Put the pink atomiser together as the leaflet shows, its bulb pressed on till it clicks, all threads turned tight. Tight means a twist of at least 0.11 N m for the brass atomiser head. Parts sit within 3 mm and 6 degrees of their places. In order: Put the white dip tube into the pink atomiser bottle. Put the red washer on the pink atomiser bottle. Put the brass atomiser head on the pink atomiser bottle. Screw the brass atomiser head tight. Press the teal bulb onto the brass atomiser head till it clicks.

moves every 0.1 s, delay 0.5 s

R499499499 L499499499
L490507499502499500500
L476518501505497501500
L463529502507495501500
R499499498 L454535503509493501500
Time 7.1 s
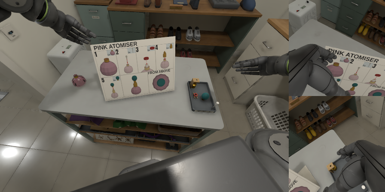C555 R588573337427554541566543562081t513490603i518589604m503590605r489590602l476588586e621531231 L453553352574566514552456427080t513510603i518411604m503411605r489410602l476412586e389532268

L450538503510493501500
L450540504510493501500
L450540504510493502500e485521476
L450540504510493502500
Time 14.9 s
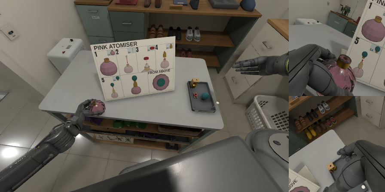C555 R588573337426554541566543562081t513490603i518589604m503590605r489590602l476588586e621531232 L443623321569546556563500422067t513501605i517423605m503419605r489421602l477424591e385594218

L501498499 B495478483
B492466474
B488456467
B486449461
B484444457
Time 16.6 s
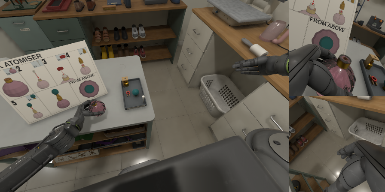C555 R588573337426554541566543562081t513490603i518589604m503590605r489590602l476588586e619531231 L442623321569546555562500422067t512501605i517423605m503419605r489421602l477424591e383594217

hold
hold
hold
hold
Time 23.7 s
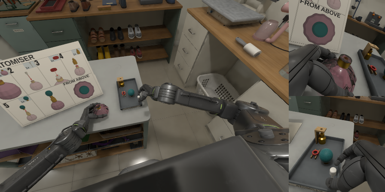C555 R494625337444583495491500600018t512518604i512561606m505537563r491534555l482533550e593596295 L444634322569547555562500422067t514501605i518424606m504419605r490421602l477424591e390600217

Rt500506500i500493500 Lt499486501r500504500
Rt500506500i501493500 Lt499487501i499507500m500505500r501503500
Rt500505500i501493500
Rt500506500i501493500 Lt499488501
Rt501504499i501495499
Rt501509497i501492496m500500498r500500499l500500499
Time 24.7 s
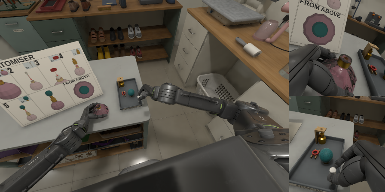C555 R494625337444583495491500600004t512526605i513549607m505537563r491534555l482533550e593596295 L444634322569547555562500422068t514502604i518424605m504419605r490421602l477424591e390600217

R500456499500499500500r500500498e500483516
R491451497500498500500
R476453492500496500500m500500497r500500498l500500498
R459465487500496500500e461492534
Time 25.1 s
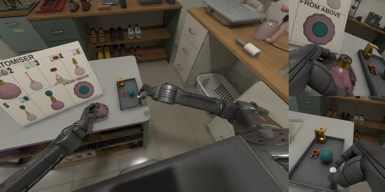C555 R494624337444583495491500600002t512528604i513548605m505537560r492534553l482533548e593596295 L444634322569547555562500422068t514502604i518424605m504419605r490421602l477424591e390600217

R447478483500496501500e452488538
R441488481500496500500m500500498r500501498l500500498e447481539
R438493480500496500500e443478537
R438495479500496500500e441473533
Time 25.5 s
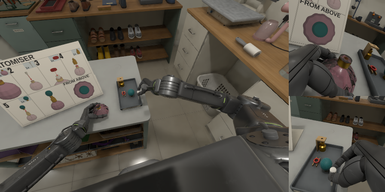C555 R493612337444583495491500600002t512528604i513548606m505537557r492534551l482534546e592592300 L444634322569547555562500422068t514502604i518424605m504419605r490421602l477424591e390600217

R439496479e441469529
R445499482500497500500m500500499r500501499l500501499e446468523
R454503485e452470516
R464506488500498500500e464474511
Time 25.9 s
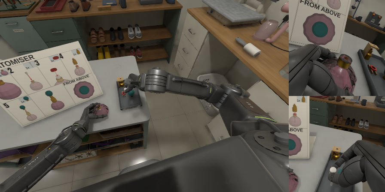C555 R477603332444583492486500599002t512528604i513548606m505537555r492534549l482534544e577589312 L444634322569547555562500422068t514503604i518424605m504419605r490421602l477424591e390600217

R473507490500498501500e472478507 L501500499
R483506493e482485504
hold
R498501499
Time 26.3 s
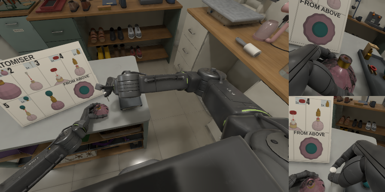C555 R456602325445583490482500598002t512528604i513548606m505537554r492535548l482534543e557579323 L444634322569547555562500422068t514503604i518424605m504419605r490421602l477424591e390600217

hold
hold
R501500499
R501502499501500501500
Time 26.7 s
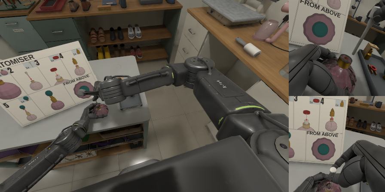C555 R445604322445583489480500598002t512528604i513548606m505537553r492535547l482535542e546571326 L444634322569547555562500422068t514503604i518424605m504419605r490421602l477424591e390600217

R501504499502500501500
R501505499502500501500
R501505499t503512496r500501499
R501505499
R501505499
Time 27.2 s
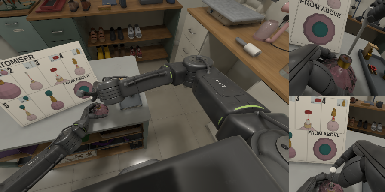C555 R444604321445583489480500598002t512528604i513548606m505537553r492535547l482535542e546570326 L444634322569547555562500422068t514503604i518424605m504419605r490421602l477424591e390600217

hold
hold
hold
R501496499
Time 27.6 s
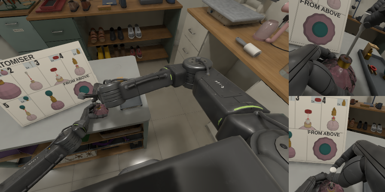C555 R444606321444582490480498598002t513528604i513548606m505537553r492536547l482535542e546572325 L444634322569547555562500422068t514503604i518424605m504419605r490421602l477424591e390600217

R501491499
hold
R501494500t500512496i502486494
hold
hold
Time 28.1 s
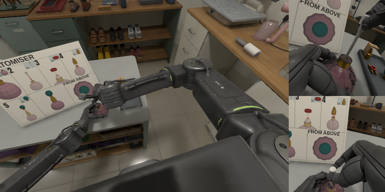C555 R444607321444582491480498598002t514528604i513548606m505537553r492536547l482535542e546573325 L444634322569547555562500422068t514502604i518424605m504419605r490421602l477424591e390600217

hold
hold
hold
R501502499501500499500
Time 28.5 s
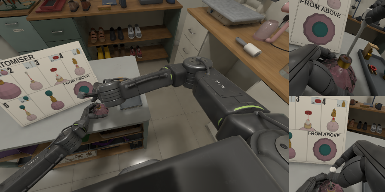C555 R444605321444582491480498598002t514528604i513548606m505537553r492536547l482535542e546572325 L444634322569547555562500422068t514502604i518424605m504419605r490421602l477424591e390600217

R500504500
R500505500
R501504499
R501504499
R501504499
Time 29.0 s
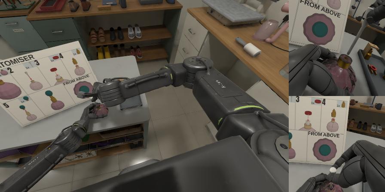C555 R444605321444582491480498598003t513527604i513547605m505537553r492536547l482535542e546571325 L444634322569547555562500422068t514502604i518424605m504419605r490421602l477424591e390600217

hold
hold
R501500499
hold
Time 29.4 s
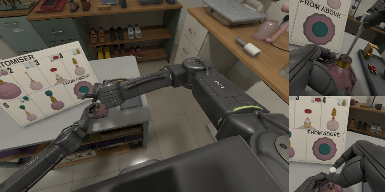C555 R444606322445583491480497598003t513527604i513547605m505537553r492536547l482535542e545572325 L444634322569547555562500422068t514503604i518424605m504419605r490421602l477424591e390600217

hold
R501502499499500500500
R501504500498500500500
R501506500497500500500e502500500
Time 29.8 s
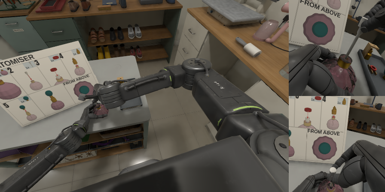C555 R444607322445583491480497598003t513527604i513547605m505537553r492536547l482535542e545573325 L444634322569547555562500422068t514502604i518424605m504419605r490421602l477424591e390600217

R501508500497500501500 Lt497489501i499507501m501504500r499503500
R501513499
R501520499
R501523499
R501523499
R502518500
